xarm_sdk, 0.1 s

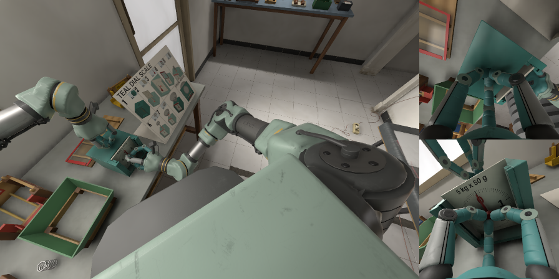R 509 105 70, 72 69 -1, 37 -40 -84, 8, tips 0 -13 132, 11 5 132, -10 5 132. L 556 145 139, 2 1 -100, 18 -98 0, 0, tips 0 6 146, 5 -2 146, -4 -3 146. Base. Camera 88 -36 635, 47 -29 -84, -51 -86 0
right.set_servo_cartesian([508.7, 105.4, 70.2, -90.8, -33.2, -45.7])
right.set_gripper_position(50)
right.move_thumb(0.0, -13.0, 132.5)
right.move_index(10.7, 5.4, 132.4)
right.move_middle(-10.4, 5.2, 132.2)
left.set_servo_cartesian([555.7, 144.6, 139.0, -179.9, -1.4, 10.4])
left.set_gripper_position(0)
left.move_thumb(0.0, 5.7, 145.5)
left.move_index(5.3, -1.7, 146.3)
left.move_middle(-3.6, -2.7, 145.7)
base.move(0.0, 0.0, 0.0)

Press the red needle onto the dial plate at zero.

right.set_servo_cartesian([507.5, 104.3, 69.7, -91.1, -33.1, -45.4])
right.set_gripper_position(0)
right.move_thumb(0.0, -9.2, 130.4)
right.move_index(5.8, 3.6, 129.7)
right.move_middle(-6.4, 3.3, 129.3)
left.set_servo_cartesian([542.1, 142.3, 122.5, -179.8, 1.0, 10.1])
left.set_gripper_position(311)
left.move_thumb(0.0, -25.1, 121.1)
left.move_index(-33.2, 19.7, 105.1)
left.move_middle(33.3, 19.4, 105.7)
base.move(-0.3, 0.0, 0.0)
